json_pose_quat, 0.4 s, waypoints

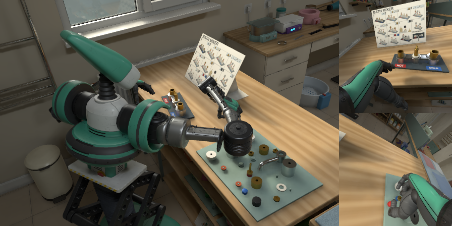R 443 -361 105, -4 2 -100, 52 -85 -4, 20, tips 17 22 106, 17 71 108, 6 43 74, -10 40 66, -21 39 60. L 483 149 74, -6 -46 -89, -97 23 -5, 96, tips 15 12 123, 21 -106 124, 4 -106 125, -13 -107 122, -28 -104 102. Base. Camera -574 -740 927, 67 47 -58, 51 -85 -10
{"right": {"position": [0.443, -0.361, 0.105], "rotation": [0.015, -0.962, -0.272, 0.015], "gripper": 0.020, "thumb": [0.017, 0.022, 0.106], "index": [0.017, 0.071, 0.108], "middle": [0.006, 0.043, 0.074], "ring": [-0.010, 0.040, 0.066], "little": [-0.021, 0.039, 0.060]}, "left": {"position": [0.483, 0.149, 0.074], "rotation": [0.169, 0.598, -0.766, 0.166], "gripper": 0.096, "thumb": [0.015, 0.012, 0.123], "index": [0.021, -0.106, 0.124], "middle": [0.004, -0.106, 0.125], "ring": [-0.013, -0.107, 0.122], "little": [-0.028, -0.104, 0.102]}, "base": [0.000, 0.000, 0.000]}

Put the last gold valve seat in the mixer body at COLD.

{"right": {"position": [0.388, -0.453, 0.088], "rotation": [0.004, -0.999, -0.048, 0.004], "ring": [-0.010, 0.040, 0.065], "little": [-0.021, 0.039, 0.059]}, "left": {"position": [0.482, 0.149, 0.074]}}
